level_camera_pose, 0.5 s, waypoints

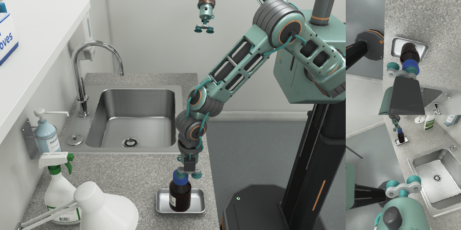R 131 482 1279, -10 71 -70, -99 -2 12, 40. L 54 717 701, 1 100 0, -100 1 3, 40. Camera 861, 0 58 82, 100 -1 0
R533620570490571430401498512040 L513679425501600500400501503040

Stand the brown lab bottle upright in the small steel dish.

L515670426495600498400495503040
